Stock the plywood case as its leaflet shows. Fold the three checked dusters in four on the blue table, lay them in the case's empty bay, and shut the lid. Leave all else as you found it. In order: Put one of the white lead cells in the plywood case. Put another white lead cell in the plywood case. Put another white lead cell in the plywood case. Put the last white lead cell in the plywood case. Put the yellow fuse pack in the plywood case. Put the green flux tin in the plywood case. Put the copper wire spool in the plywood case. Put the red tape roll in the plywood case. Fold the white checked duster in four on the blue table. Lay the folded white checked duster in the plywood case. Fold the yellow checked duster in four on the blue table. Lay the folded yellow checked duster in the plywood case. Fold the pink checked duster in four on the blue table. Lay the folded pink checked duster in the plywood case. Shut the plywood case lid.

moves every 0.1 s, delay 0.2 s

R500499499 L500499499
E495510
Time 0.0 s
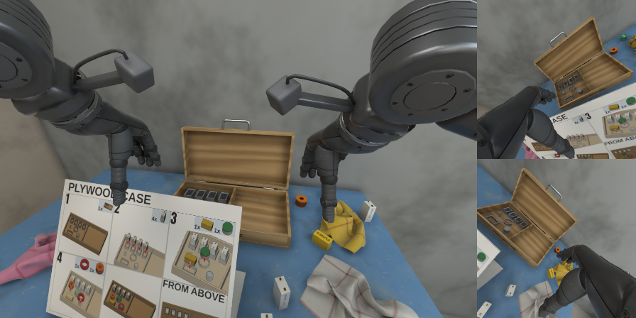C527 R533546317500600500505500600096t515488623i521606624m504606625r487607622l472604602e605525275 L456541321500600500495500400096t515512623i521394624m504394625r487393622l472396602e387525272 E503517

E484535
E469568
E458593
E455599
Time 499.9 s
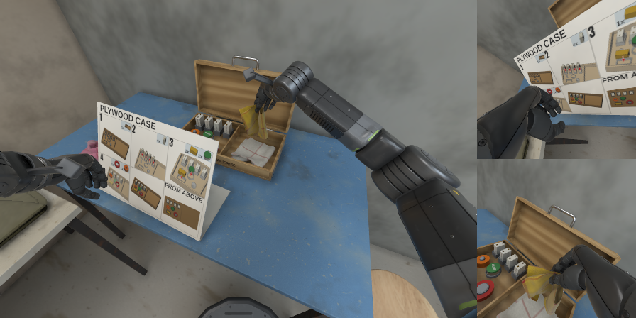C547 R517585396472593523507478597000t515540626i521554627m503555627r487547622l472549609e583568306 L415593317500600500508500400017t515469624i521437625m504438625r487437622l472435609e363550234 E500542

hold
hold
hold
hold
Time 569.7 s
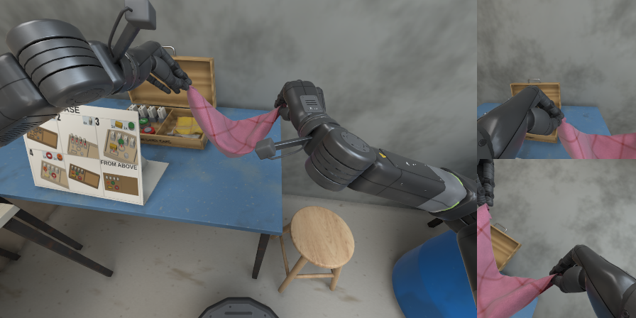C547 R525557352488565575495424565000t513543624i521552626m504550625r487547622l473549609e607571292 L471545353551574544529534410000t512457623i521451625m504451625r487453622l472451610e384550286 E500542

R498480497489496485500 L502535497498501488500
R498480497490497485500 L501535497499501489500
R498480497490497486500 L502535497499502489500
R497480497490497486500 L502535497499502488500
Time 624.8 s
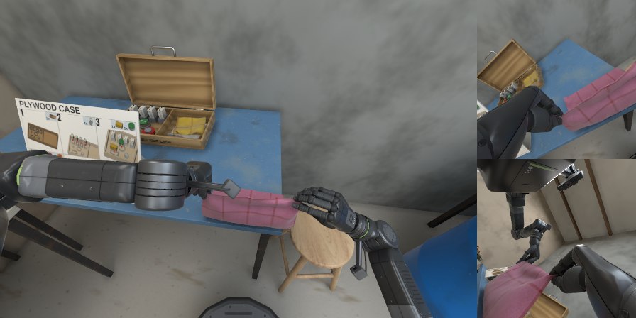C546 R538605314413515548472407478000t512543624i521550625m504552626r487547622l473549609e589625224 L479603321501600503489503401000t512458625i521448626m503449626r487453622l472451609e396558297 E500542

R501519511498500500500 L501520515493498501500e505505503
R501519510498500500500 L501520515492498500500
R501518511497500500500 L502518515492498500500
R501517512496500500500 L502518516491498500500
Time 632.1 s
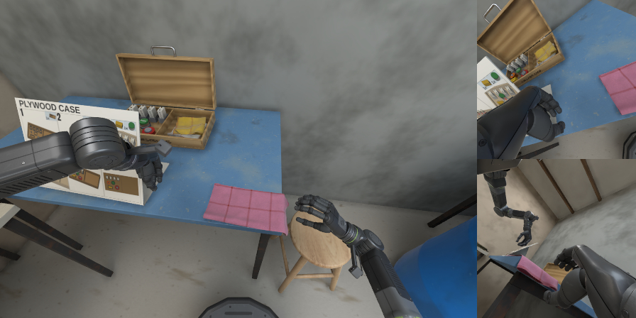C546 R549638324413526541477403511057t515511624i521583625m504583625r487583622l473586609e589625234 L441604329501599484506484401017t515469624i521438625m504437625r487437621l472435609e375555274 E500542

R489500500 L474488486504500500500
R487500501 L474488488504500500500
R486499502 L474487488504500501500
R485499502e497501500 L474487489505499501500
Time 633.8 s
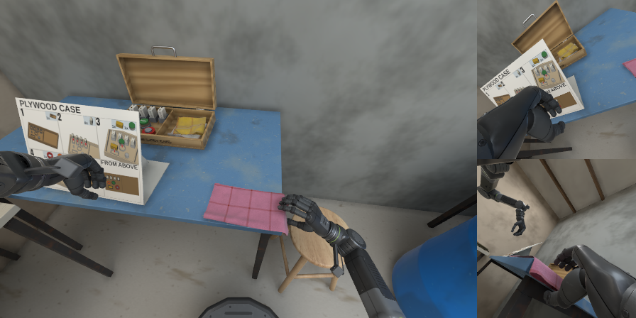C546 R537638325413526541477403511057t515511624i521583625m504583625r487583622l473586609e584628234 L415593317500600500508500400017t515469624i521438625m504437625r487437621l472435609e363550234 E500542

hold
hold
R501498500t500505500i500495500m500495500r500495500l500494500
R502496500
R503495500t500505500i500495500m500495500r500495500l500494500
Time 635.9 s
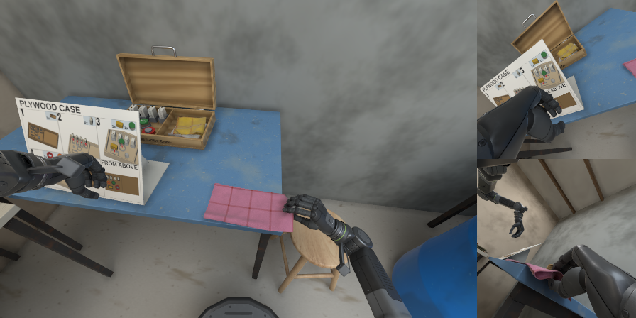C546 R539634325413526541477403511005t515535625i521555626m504553626r487556622l472556609e586627233 L415593317500600500508500400017t515469624i521438625m504437625r487437621l472435609e363550235 E500542

Rt499507499i500493498r500494500l500495500
Rt500507499i500496499m501498499
Rt501513496i499493498m501496498
Rt502522491i498487495m501492496
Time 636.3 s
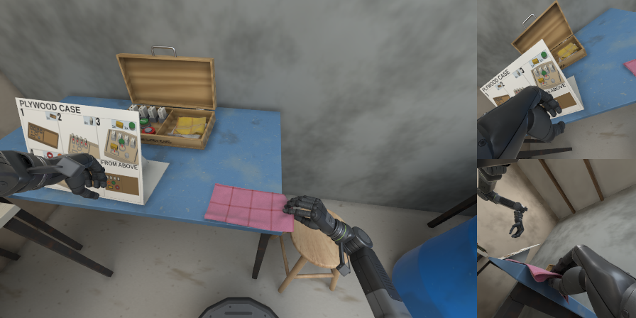C546 R540634325413526541477403511000t515536626i521552626m503549626r487548622l472550609e586627233 L415593317500600500508500400017t515469624i521438625m504437625r487437621l472435609e363550235 E500542

Rt503528488i498484493m501490495
hold
hold
hold
R496494501499500493500t503527489
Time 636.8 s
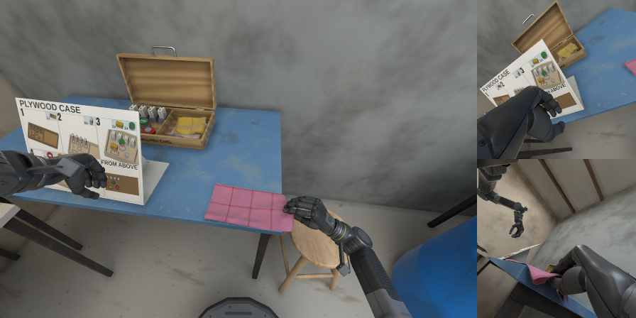C546 R539634325413526541477403511000t514537625i520552626m505549626r487547622l472549609e586627233 L415593317500600500508500400017t515469624i521438625m504437625r487437621l472435609e363550235 E500542

R491488502498500486500
R488484502497500481500
R486485502497500481500
R488485503496500481500t503525490i500485494m500492496e531484504
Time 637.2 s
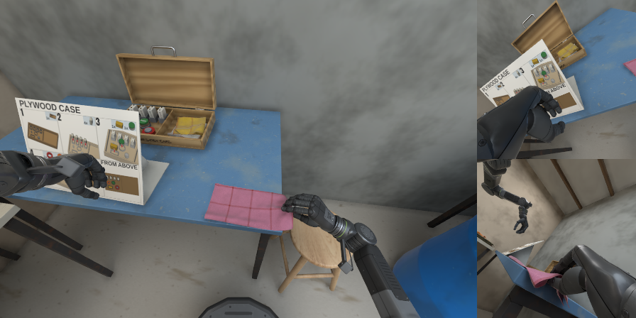C546 R537632325416537540465407513000t514537625i520552626m505549626r487547622l472549609e589626231 L415593317500600500508500400017t515469624i521438625m504437625r487437621l472435609e363550235 E500542

R488485503496500482500t503527489i500484494e533481509
R488485503497500482500m500491495
R487485502497500482500
R487485502497500481500t503527489
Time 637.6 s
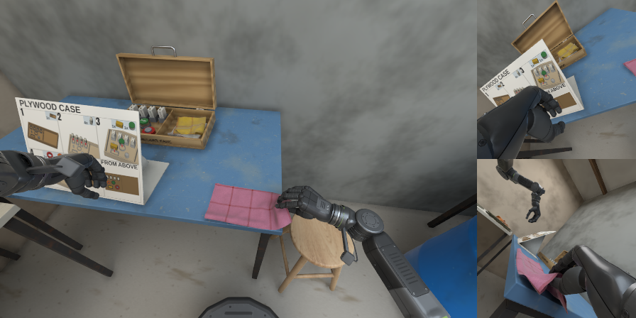C546 R532627326429559538442420517000t515538625i523550626m505549627r487547622l472549609e600620233 L415593317500600500508500400017t515469624i521438625m504437625r487437621l472435609e363550235 E500542

R486485502497500481500
R485485503497500482500
R483484503497500482500
R482484503497500482500
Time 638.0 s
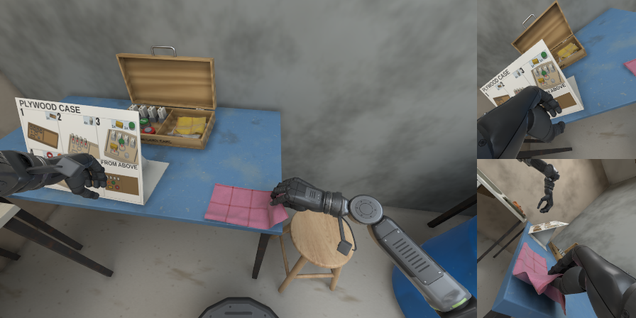C546 R527622327447577535424439520000t515538625i525549625m504549626r487547622l472549609e612610242 L415593317500600500508500400017t515469624i521438625m504437625r487437621l472435609e363550235 E500542

R481484503497500482500 L500499500
R480484504497500482500t503524491i495489495m501492496
R479484505497501482500t503526490i495487495
R478485505496501482500t503523491i496488495
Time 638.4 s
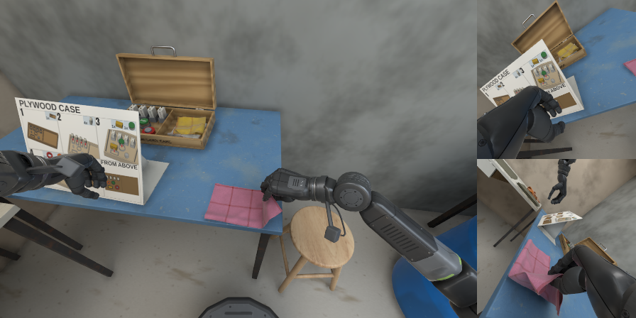C546 R521616328468589531411460521000t514539625i524549625m504549626r487547622l472549609e613603257 L415593317500600500508500400017t515469624i521438625m504437625r487437621l472435609e363550235 E500542

R477487504496500482500t504525490i497485494
R477491504497500481500t504527489i497485494m501491495
R476496504497500481500
R477501504497500482500
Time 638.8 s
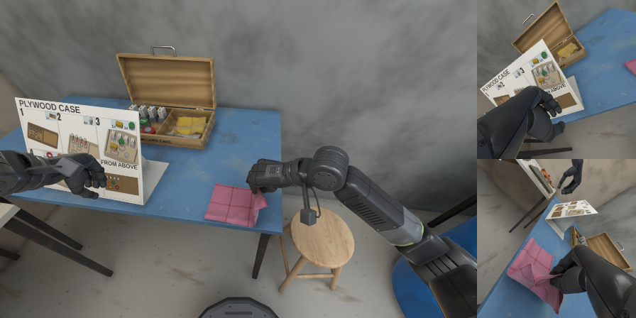C546 R513611329492596527404485523000t512539625i519551626m504549627r487547622l472549609e603601276 L415593317500600500508500400017t515469624i521438625m504437625r487437621l472435609e363550235 E500542

R476505504497500482500t505524491i502486495
R477508504497500482500t505522492i502487495m499492496
R477510504497500481500t504524490i501486494m499491495
R478511503497500481500t504526489i498485494m500490495
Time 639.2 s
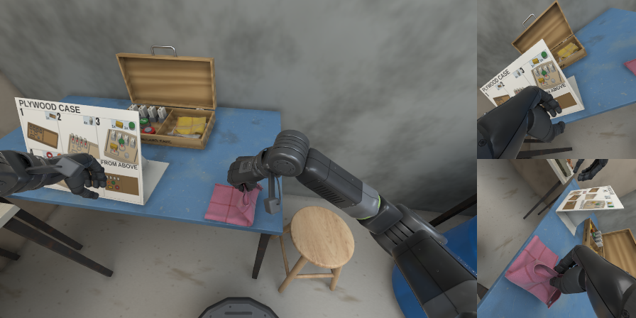C546 R504613331516596523403511524000t513538625i520551626m505550627r487547622l472549609e588596291 L415593317500600500508500400017t515469624i521438625m504437625r487437621l472435609e363550234 E500542

R477512503497500482500t504527489i497485494e459480522
R477512503497500482500m502491495e460476521
R478513503497500482500t506526489e458478517
R479516503497500482500
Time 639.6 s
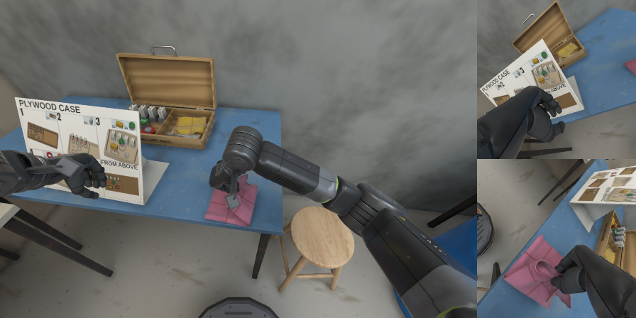C546 R496617333541589518410537523000t512540625i519551626m503550627r487547622l472549609e571591301 L415593317500600500508500400017t515469624i521438625m504437625r487437621l472435609e363550235 E500542

R481517503497500483500
R488511501498500489500
hold
R501499499501499500500t504523491i499486494m501491495
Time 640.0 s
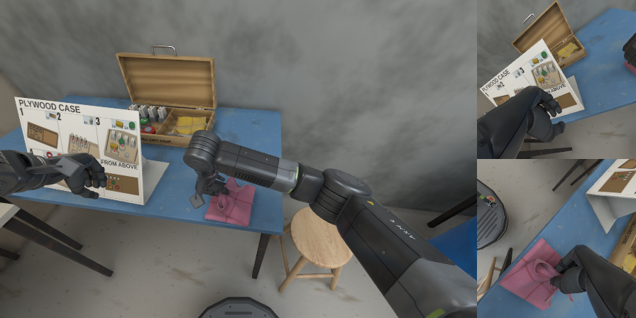C547 R488623334562577514422559521000t513540625i520551626m504550627r487547622l472549609e554584306 L415593317500600500508500400017t515469624i521438625m504437625r487437621l472435609e363550235 E500542

R502499500t504516494i500489496m500493496
Rt504513496i501490497
Rm501493497
hold
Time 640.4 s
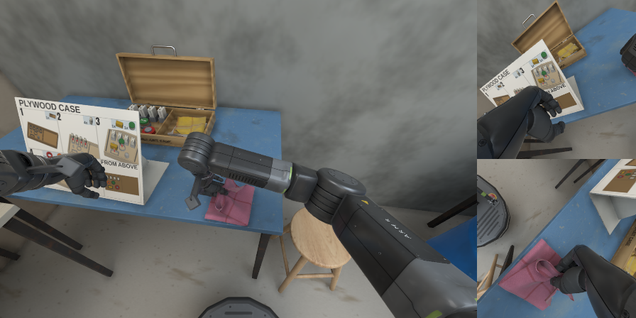C547 R488624334563577515422560520000t513539625i520551626m503550627r487547622l472549609e551583306 L415593317500600500508500400017t515469624i521438625m504437625r487437621l472435609e363550235 E500542

R501499499
hold
hold
hold
R498503500500500499500
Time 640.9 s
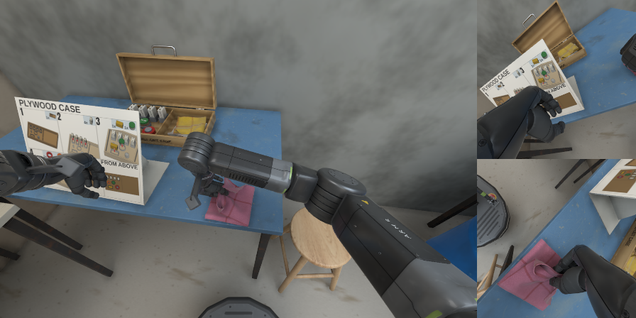C547 R488624334562577515422559520000t514538625i522550626m504550627r487547622l472549609e551583306 L415593317500600500508500400017t515469624i521438625m504437625r487437621l472435609e363550235 E500542

R496507500499500497500e490494501
R494510500499500496500e487491502
R494508501500500496500e487490502
R495509500500500496500e487493501
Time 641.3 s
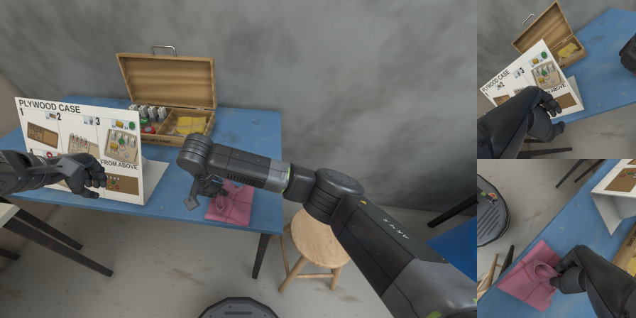C547 R487625334564576514423561520000t514538625i522550626m504550627r487547622l472549609e549583306 L415593317500600500508500400017t515469624i521438625m504437625r487437621l472435609e363550235 E500542

R496509500499500496500e486493501
R496510500499500496500e486494500
R496509500499500496500e486495500
R497505500e490496500
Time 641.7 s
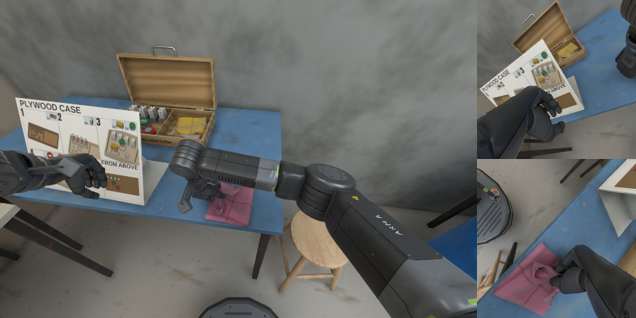C546 R485629334568572514427566519000t514538625i522550626m504550627r487547622l472549609e545580307 L415593317500600500508500400017t515469624i521438625m504437625r487437621l472435609e363550235 E500542

hold
hold
hold
hold
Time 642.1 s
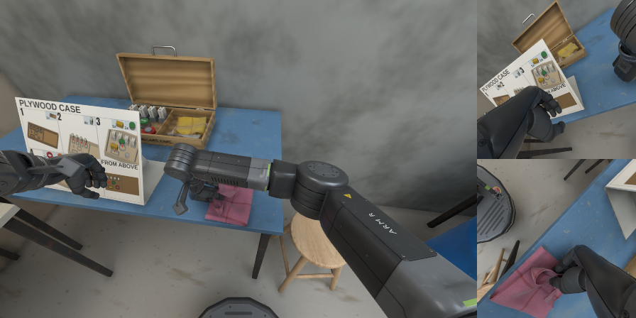C546 R484632335571569513430569519000t514538625i522550626m504550627r487547622l472549609e541578307 L415593317500600500508500400017t515469624i521438625m504437625r487437621l472435609e363550235 E500542

hold
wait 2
R501499498
hold
R501499499
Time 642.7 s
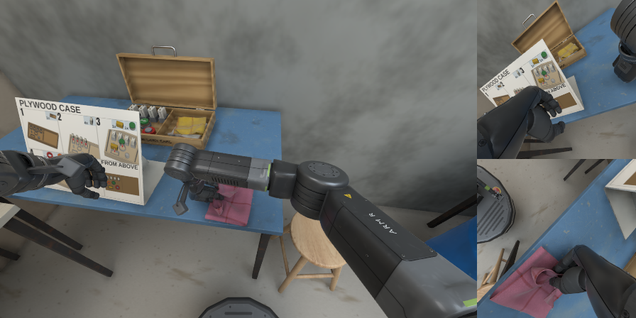C546 R484632335571569513430569519000t514538625i522550626m504550627r487547622l472549609e541578307 L415593317500600500508500400017t515469624i521438625m504437625r487437621l472435609e363550235 E500542

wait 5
R500497499
R499495499t502512496i499494498m500496497r500502500l500502500e497493502
R499494500t502503498i499503500m500504498r500507500l499507501e497489503
R500495500t501495499i499504499m500509499r500513500l500512500e497489503
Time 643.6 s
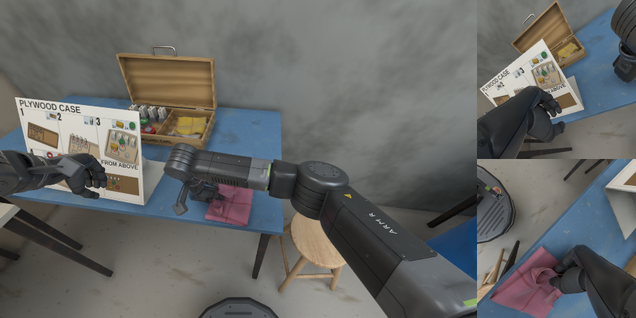C546 R484631334571569513430569519000t514538625i522550626m504550627r487547622l472549609e541578307 L415593317500600500508500400017t515469624i521438625m504437625r487437621l472435609e363550235 E500542

Rt502493499i499510500m500510498l501511500
R501498499t502493500i500512499m500509500r500508500
Rt500497500i500508500m500504500l500504500
Rl500502500
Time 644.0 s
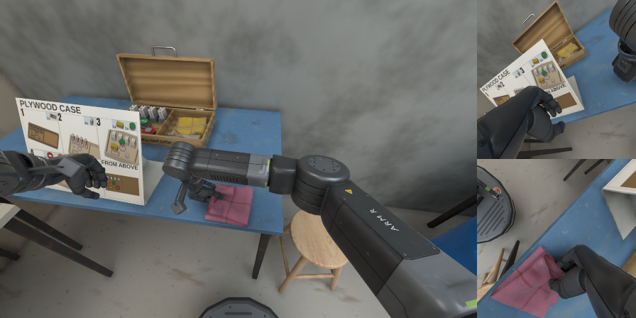C546 R483630334571569513430569519010t515533624i521557625m504559625r487560622l472561609e541575308 L415593317500600500508500400017t515469624i521438625m504437625r487437621l472435609e363550235 E500542

Ri500499500
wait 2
R494499499
R488499498
R484499498
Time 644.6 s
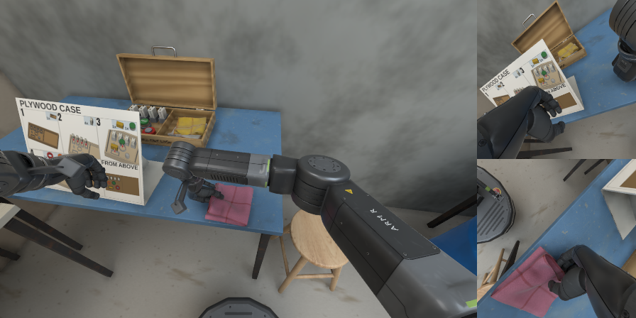C546 R483630334571569513430569519015t515532624i521562625m504562625r487562622l472564609e541575308 L415593317500600500508500400017t515469624i521438625m504437625r487437621l472435609e363550235 E500542

R484499498
R484498497
R485496495
R486492493501500503500
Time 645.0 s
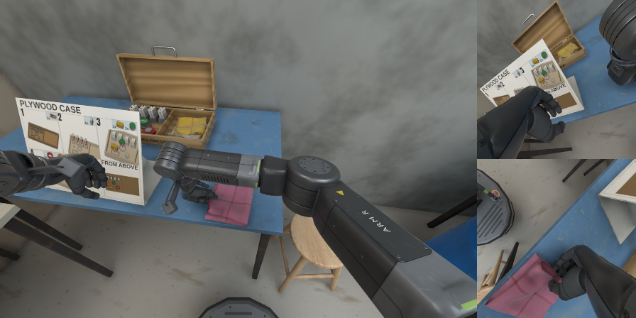C546 R478630334571569513430569519015t515532624i521561625m504562625r487562622l472564609e535574306 L415593317500600500508500400017t515469624i521438625m504437625r487437621l472435609e363550235 E500542

R487488491502500506500
R489485488502500508500e505491505
R491485487501500509500e508487507
R495489490501500506500e505489505
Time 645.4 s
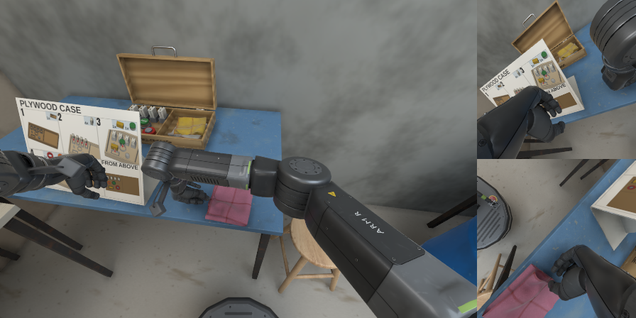C546 R471628332569571514427566520015t515532624i521561625m504562625r487562622l472564609e532574306 L415593317500600500508500400017t515469624i521438625m504437625r487437621l472435609e364550235 E500542

hold
hold
hold
hold
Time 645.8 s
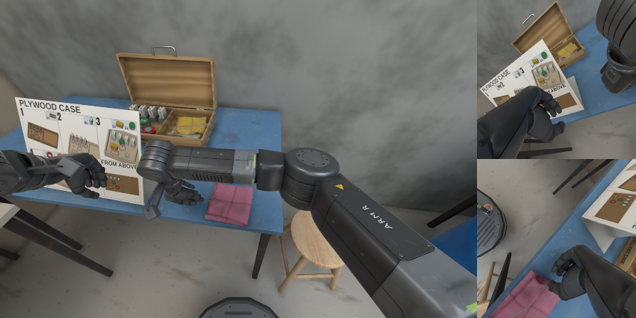C546 R468624328563577515422559521015t515532624i521561625m504562625r487562622l472564609e534570307 L415593317500600500508500400017t515469624i521438625m504437625r487437621l472435609e363550235 E500542

R505494495502503506500t500494500i500506500m500506500r500506500l500506500
R510489489505505512500t500489500i500512500m500512500r500509500l501510500
R515485487507506515500t500484500i500516500m500514500r500515500l500513500
R515486486507506515500t500483500i500517500m500515500r500517500l500517500e536498506
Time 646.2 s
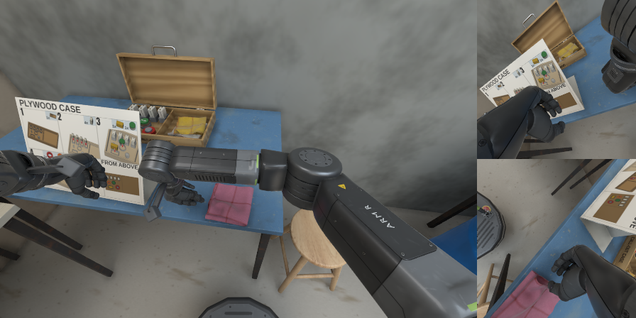C546 R469623327559579515420556523022t515528624i521565625m504565625r487566622l472568609e536570308 L415593317500600500508500400017t515469624i521438625m504437625r487437621l472435609e364550235 E500542

R514486486506507514500t500487500i500512500m500512500l500511500e533497504
R513487486506507514500m500508500r500507500e531500502
R513488486506506514500l500503500
R514490487506506515500
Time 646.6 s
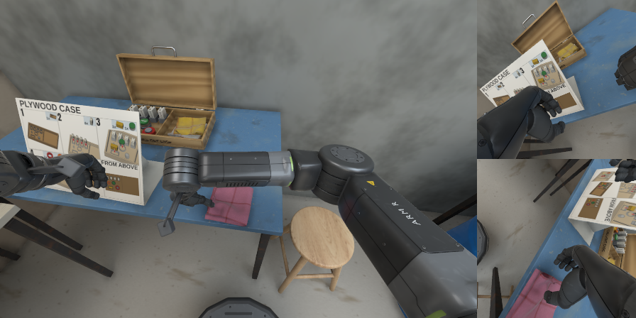C546 R474618322544588519413535535059t515510624i521584625m504583625r487584622l473585610e550570310 L415593317500600500508500400017t515469624i521438625m504437625r487437621l472435609e363550235 E500542

R514493487506506515500
R515497487507507514500
R514500487507507514500
R513503488506506514500
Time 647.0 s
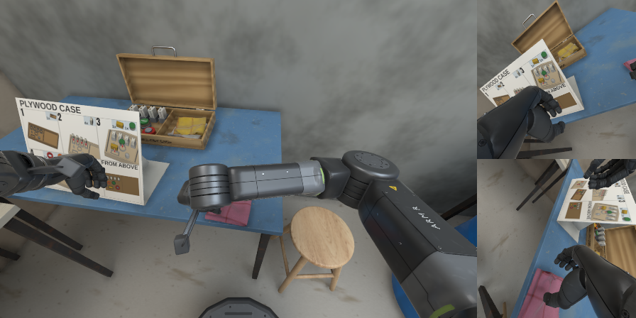C546 R478615317526593524411514545062t515508624i521585625m504585625r487585622l472588610e563573310 L415593317500600500508500400017t515469624i521438625m504437625r487437621l472435609e363550235 E500542

R513504488506506514500
R514505488507506514500
R514505488507506515500
R514505488506506515500
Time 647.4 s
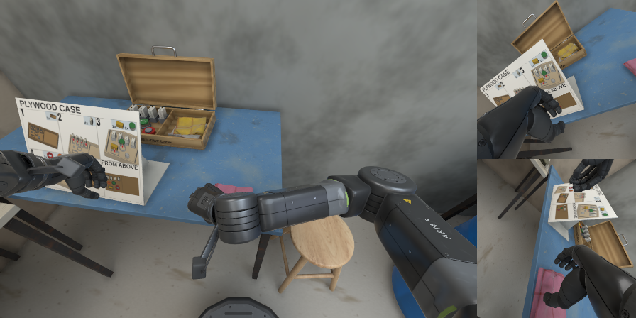C546 R482616313510595531415492553062t515508624i521585625m504585625r487585622l472588610e574581305 L415593317500600500508500400017t515469624i521438625m504437625r487437621l472435609e363550235 E500542

R514505488506507514500e523521481
R513504488507507514500
R513505488507506514500
R513506487507506515500
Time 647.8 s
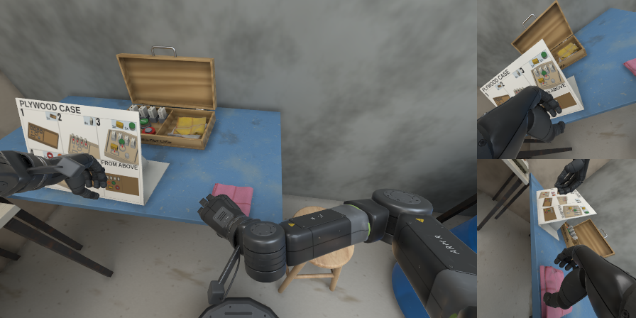C546 R487618308495592539424471558062t515508624i521585625m504585625r487585622l472588610e583590298 L415593317500600500508500400017t515469624i521438625m504437625r487437621l472435609e363550235 E500542

R514505488507506515500
R513505489506506514500
R508503493504504509500
hold
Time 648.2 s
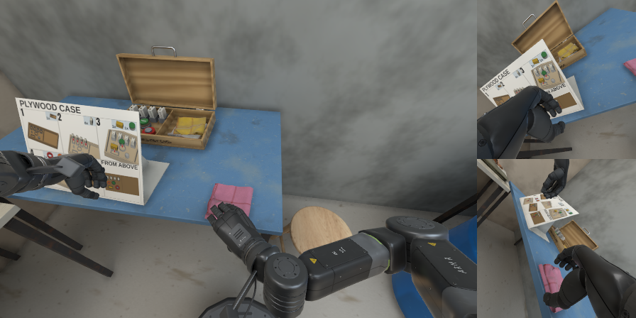C546 R491620304480585549437451560062t515508624i521585625m504585625r487585622l472588610e592599287 L415593317500600500508500400017t515469624i521438625m504437625r487437621l472435609e363550235 E500542

hold
hold
hold
R502499500
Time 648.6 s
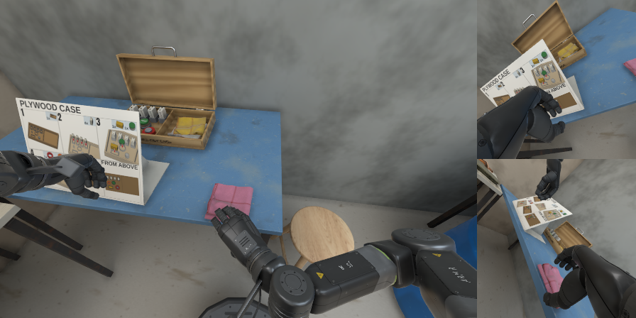C546 R492621303477583551441446561062t515508624i521585625m504585625r487585622l472588610e595602282 L415593317500600500508500400017t515469624i521438625m504437625r487437621l472435609e363550235 E500542

R502500500501500501500
R503503504503502506500e505503493
R503508507505505511500e508508485
R504510509506506514500e509511480
R505511510507507515500e507512478
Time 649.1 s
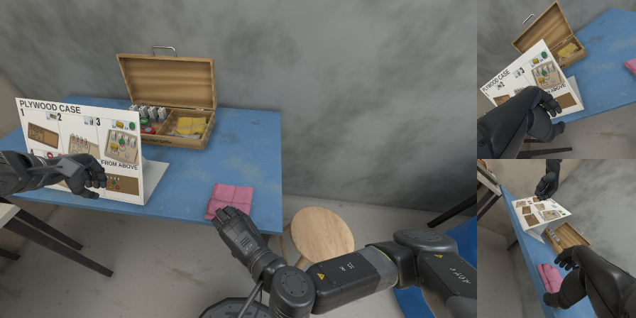C546 R493621303475581553443444560062t515508624i521585625m504585625r487585622l472588610e596602281 L415593317500600500508500400017t515469624i521438625m504437625r487437621l472435609e363550235 E500542

R505512511506506514500
R504513511505505511500
R503514512503503507500
R503515512
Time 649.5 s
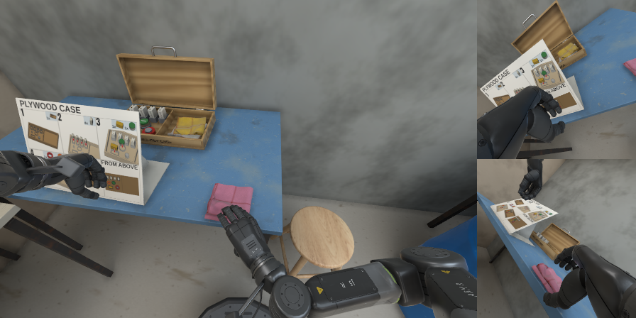C546 R494625307466571562461429559062t515508624i521585625m504585625r487585622l472588610e599606273 L415593317500600500508500400017t515469624i521438625m504437625r487437621l472435609e363550235 E500542

R503516512
R503515511
R502514509
R502512507
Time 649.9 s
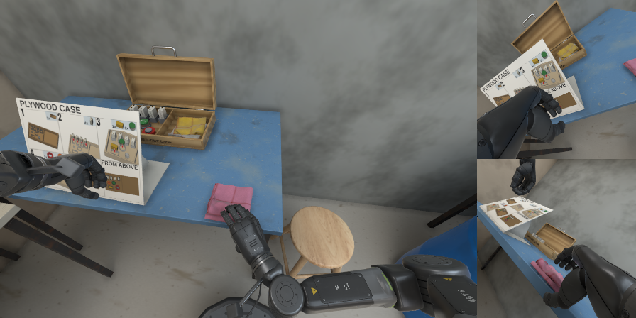C546 R494631312463567565467426558062t515508624i521585625m504585625r487585622l472588610e600608271 L415593317500600500508500400017t515469624i521438625m504437625r487437621l472435609e363550235 E500542

R502511505e499500502
R501510504
R501509503
R501508501
